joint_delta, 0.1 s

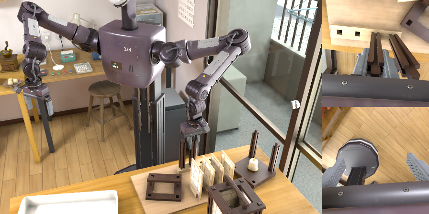R joints -42 134 43 112 -70 25 147, 451 -256 1077, 0 0 -100, 0 -100 0, 110. L joints 39 114 -64 135 -61 -2 -18, 246 410 946, 0 -1 -100, 73 -68 1, 21. Torso joints 781. Base. Camera 1355 784 1879, -76 -37 -53, -43 90 -1

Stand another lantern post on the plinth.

L504507507505494509502491 B500500500
